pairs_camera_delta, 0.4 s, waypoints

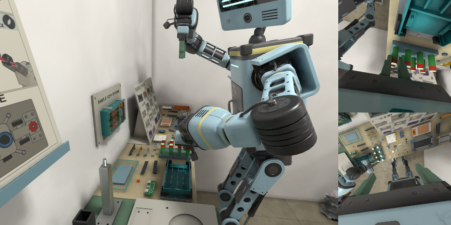R 62 -270 881, -3 95 31, 14 -30 94, 110. L 83 155 820, 4 51 86, -99 -6 8, 17. Base. Camera 458, 3 -95 -31

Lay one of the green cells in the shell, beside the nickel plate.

R: rotation rx=-0.1 ry=+0.0 rz=-0.1 | L: position x=+0 y=-16 z=-7 rotation rx=-0.2 ry=+0.2 rz=+0.8 grip=-17 | base forward=-1 left=+0 turn_left=+0.0
